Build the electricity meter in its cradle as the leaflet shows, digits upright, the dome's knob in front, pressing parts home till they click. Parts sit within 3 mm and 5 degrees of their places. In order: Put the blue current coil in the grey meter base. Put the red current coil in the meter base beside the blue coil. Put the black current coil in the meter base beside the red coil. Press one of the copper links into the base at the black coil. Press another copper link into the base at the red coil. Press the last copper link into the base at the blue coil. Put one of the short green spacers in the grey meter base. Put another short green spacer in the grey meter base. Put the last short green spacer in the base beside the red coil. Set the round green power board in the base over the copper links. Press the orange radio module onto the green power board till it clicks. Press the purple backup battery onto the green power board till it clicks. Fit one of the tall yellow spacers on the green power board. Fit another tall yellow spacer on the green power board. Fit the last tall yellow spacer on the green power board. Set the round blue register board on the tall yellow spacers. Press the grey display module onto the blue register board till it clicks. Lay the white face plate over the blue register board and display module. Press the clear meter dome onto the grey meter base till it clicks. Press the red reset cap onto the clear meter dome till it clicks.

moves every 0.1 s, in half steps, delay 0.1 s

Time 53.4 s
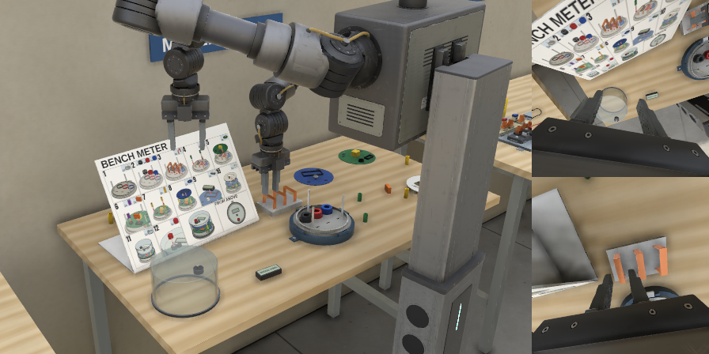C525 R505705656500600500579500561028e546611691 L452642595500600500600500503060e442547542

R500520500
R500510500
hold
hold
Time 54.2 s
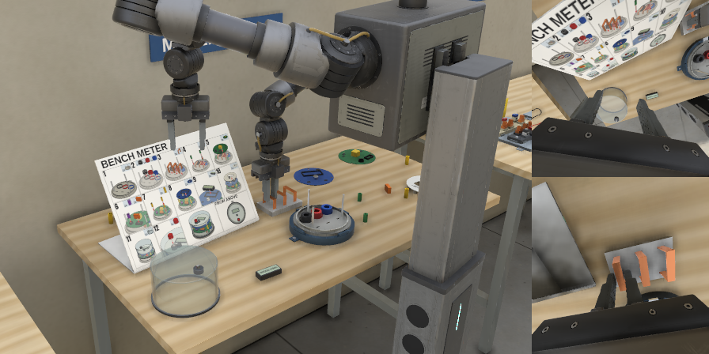C525 R505709656500600500580500560011e547613690 L452642595500600500600500503060e442547542

hold
hold
R501490498
R501478498
R504464498
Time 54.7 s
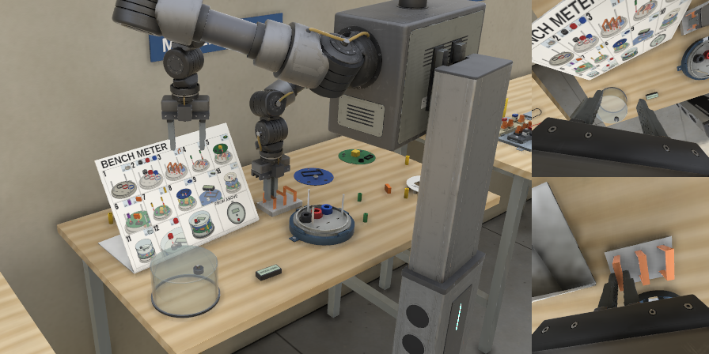C525 R505707656500600500580500560011e547611691 L452642595500600500600500503060e442547542

R509454492e495468514
R522454474e490458510
R540462455e488462503
R559474437e483468492
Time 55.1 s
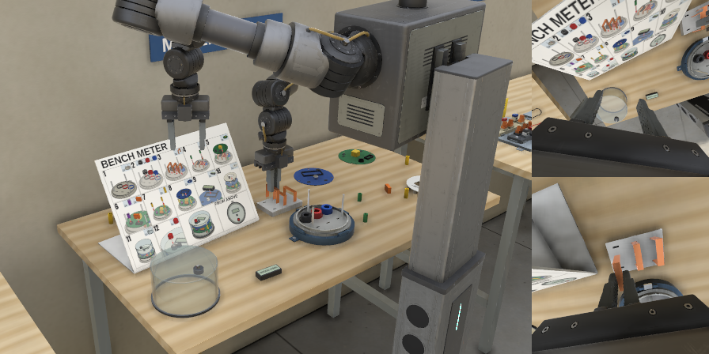C525 R509698651499600500580501560011e545604693 L452642596500600500600500503060e442546542

R569482424e482484481
R572486419e478490470
R572492419e475494460
R567498426e477504455
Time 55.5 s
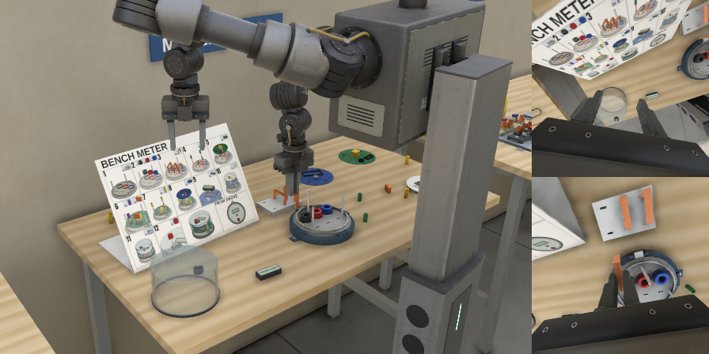C525 R524695635499600500580500560011e540601687 L452642595500600500600500503060e442547542

R558504434e483516457
R544514453
R528522471
R511524489
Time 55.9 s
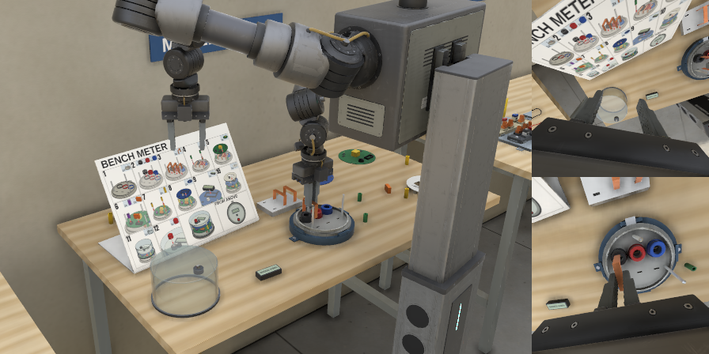C525 R534698624500600500580500560011e538606680 L452642595500600500600500503060e442547542

R502518497
R500510500
hold
R500500500500498500500
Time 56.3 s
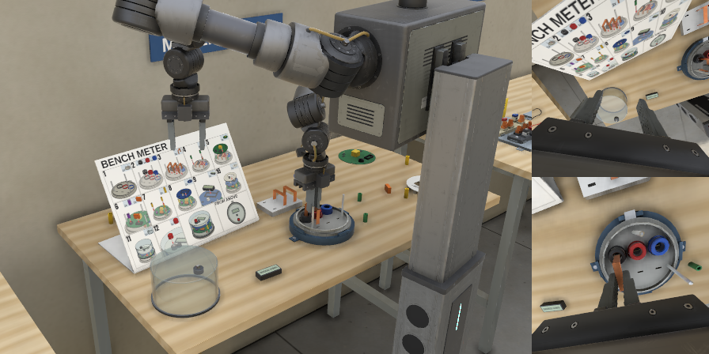C525 R534701624500600500580500560011e539608679 L452642595500600500600500503060e442547542

hold
hold
R500502500
R500506500
R501512498502498501500
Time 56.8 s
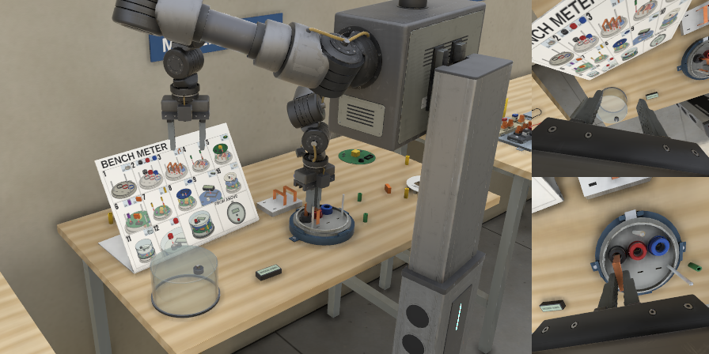C525 R534701624500600500579500561011e539608679 L452642595500600500600500503060e442547542

R503514500
R502512501
R500508500
R500504500
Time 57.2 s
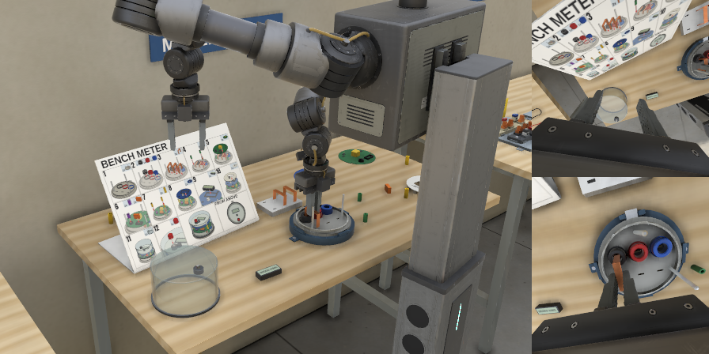C525 R534704624500600501579500562011e539610678 L452642595500600500600500503060e442547542

hold
hold
hold
R500508500
R500516500
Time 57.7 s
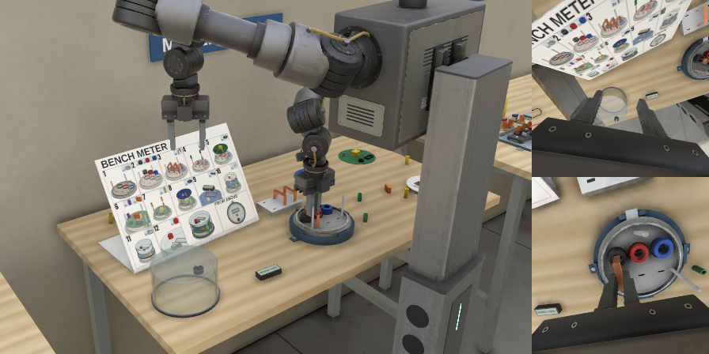C525 R534704624500600500579500562011e539610678 L452642595500600500600500503060e442547542

R500522500
R502524501
R502524501
R501518498
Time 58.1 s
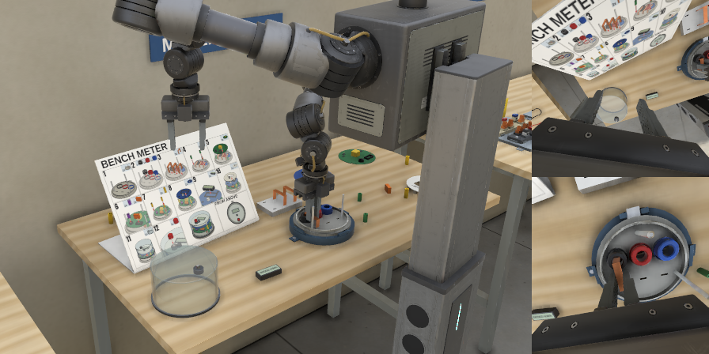C525 R534708624500600501579500562011e540613678 L452642595500600500600500503060e442546542

R500520500
R500524500
hold
hold
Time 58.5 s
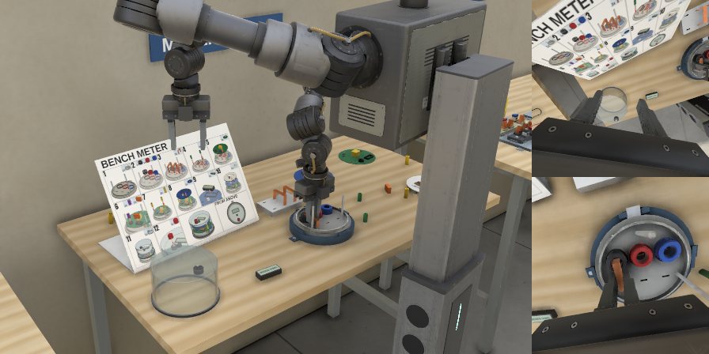C525 R534709624499600501579500562011e541614678 L452642595500600500600500503060e442547542

hold
R500510500
R500506500
R500498500
R500494500
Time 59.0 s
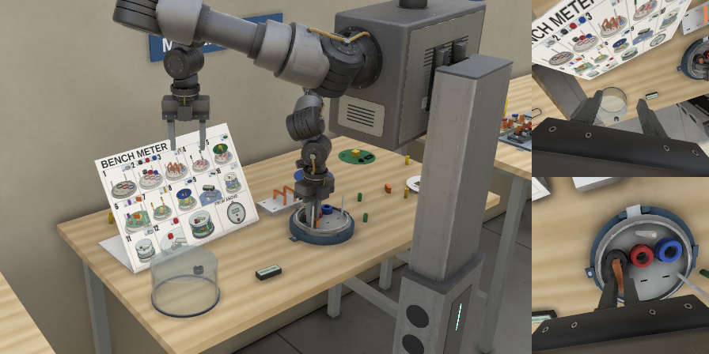C525 R534709624499600501579500562011e541614678 L452643595500600500600500503060e442547542

R500492500
hold
hold
hold
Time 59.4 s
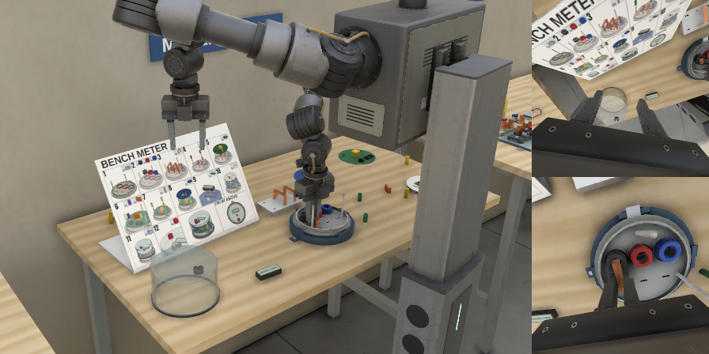C525 R534709624499600500579500562011e541614678 L452642595500600500600500503060e442546542

R501502498
R501504498500500500510
R500504500
hold
hold
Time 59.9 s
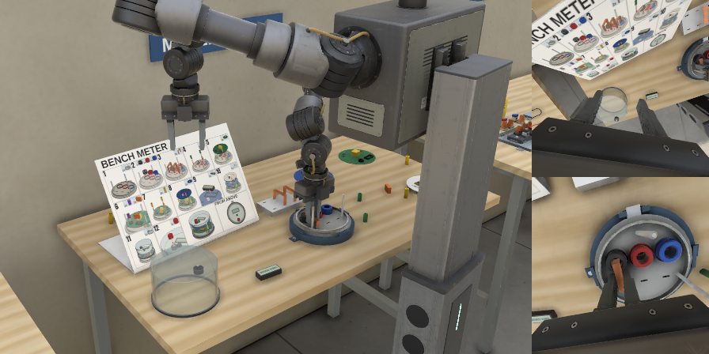C525 R534709623500600500579500562021e541614678 L452642595500600500600500503060e442546542

R500498500
R500488500
R500476500
R500472503
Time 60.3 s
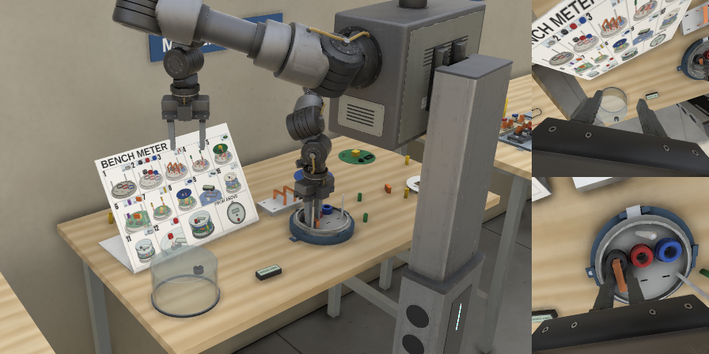C525 R534708624499600500579501561021e540613678 L452642595500600500600500503060e442547542

R499476504500500497500
R498486503
hold
hold
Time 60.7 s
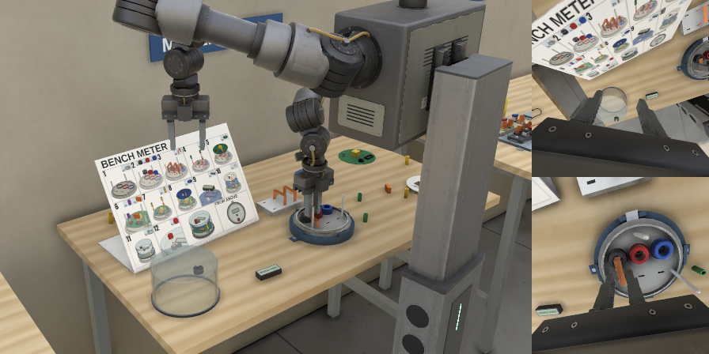C525 R533704624500600500579500561021e540610679 L452642595500600500600500503060e442547542

R503500500500500500479
hold
hold
hold
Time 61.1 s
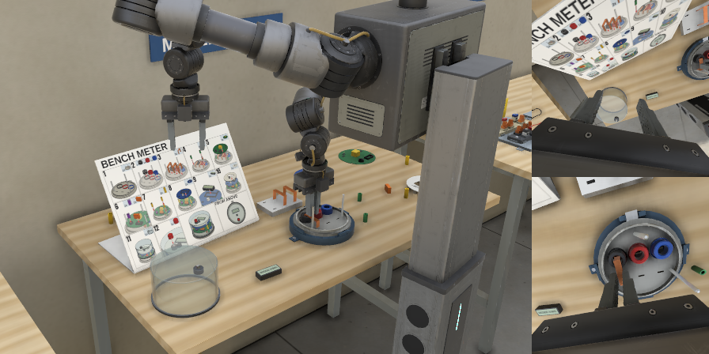C525 R534704624500600500579500561000e540610679 L452642595500600500600500503060e442547542

hold
hold
R500504500
R500510500
R500516500
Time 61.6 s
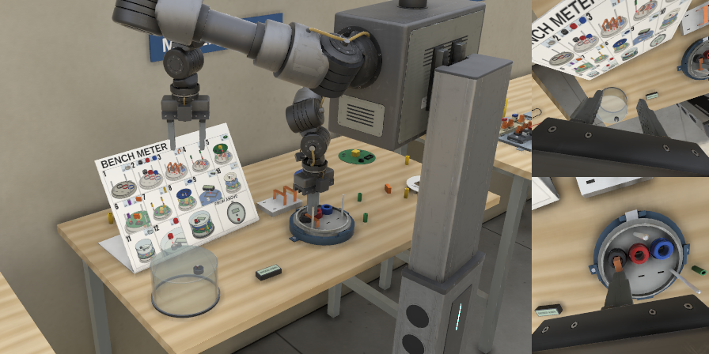C525 R534705624500600500579500561000e540611679 L452642595500600500600500503060e442547542

R500518500
R499518502
R499520502
R499524502
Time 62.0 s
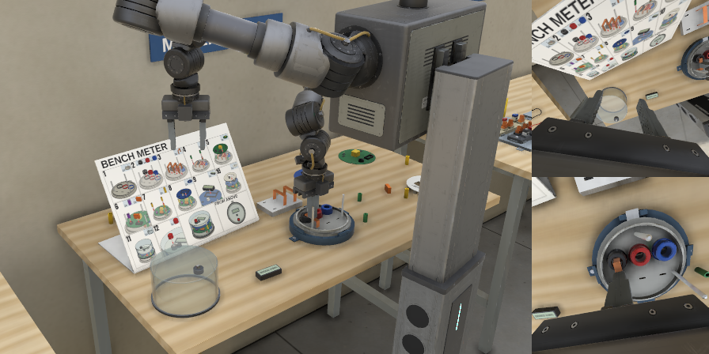C525 R534706624500600500579500562000e540612679 L453642595500600500600500503060e442546542

R499528502
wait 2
R499518502
R498506503e498498499
R488486509e495482506
